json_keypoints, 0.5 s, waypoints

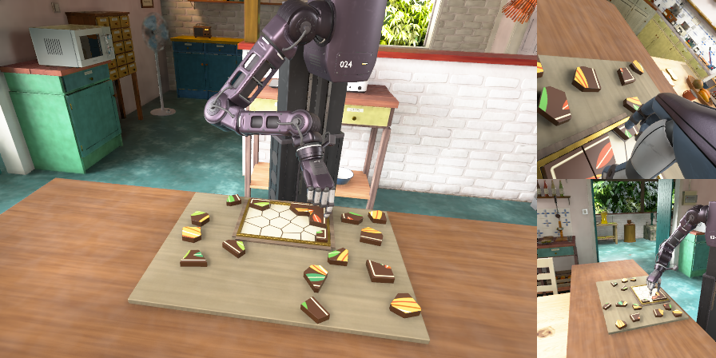R 361 -208 68, 0 0 -100, 100 0 0, 34, tips 12 7 104, 12 71 106, 5 37 62, -8 34 55, -18 33 50. Base. Camera 926 -572 497, -81 33 -48, 35 93 4
{"arm": {"points": [361.1, -207.3, 188.0, 333.9, -207.5, 68.0, 388.1, -207.6, 67.9], "thumb": [12.5, 7.2, 104.5], "index": [12.3, 71.2, 105.6], "middle": [5.2, 36.9, 62.1], "ring": [-8.4, 33.9, 55.2], "little": [-18.3, 33.1, 50.2]}, "base": [0.0, 0.0, 0.000]}

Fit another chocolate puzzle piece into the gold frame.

{"arm": {"points": [492.7, -179.9, 183.1, 473.9, -199.5, 63.1, 511.6, -160.5, 63.1], "index": [12.3, 71.4, 105.6], "middle": [5.3, 37.1, 61.9], "ring": [-8.4, 33.9, 55.3], "little": [-17.9, 33.1, 49.5]}, "base": [0.2, 0.4, 0.001]}
